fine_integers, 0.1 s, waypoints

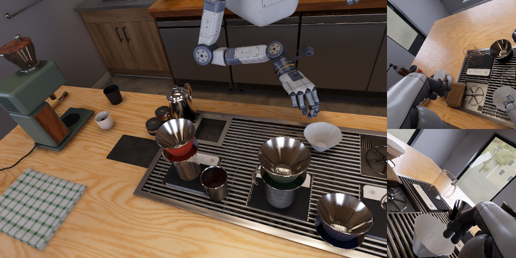R 437 -124 99, 44 -6 -89, 89 -10 45, 25, tips 15 27 124, 24 67 126, 6 67 125, -10 41 66, -21 39 60. L 381 -43 418, 0 0 -100, -100 0 0, 96, tips 15 12 123, 21 -106 124, 4 -106 125, -13 -107 122, -28 -104 102. Camera 913 -586 702, -71 14 -69, 38 90 -20
43679,-12423,9949,20587,18330,4229,2472,1501,2722,12431,2358,6710,12574,609,6676,12544,-993,4064,6612,-2083,3885,5975,38101,-4320,41757,-22212,22216,7,9600,1503,1196,12309,2112,-10563,12425,395,-10616,12531,-1257,-10692,12153,-2816,-10435,10223

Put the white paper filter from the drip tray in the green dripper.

43656,-11584,9506,20422,18205,4404,2453,1508,2717,12385,2355,6721,12553,640,6644,12483,-1014,4008,6658,-2073,3872,5990,38105,-4342,41749,-22212,22216,12,9600,1503,1196,12309,2112,-10563,12425,395,-10616,12531,-1257,-10692,12153,-2816,-10435,10223
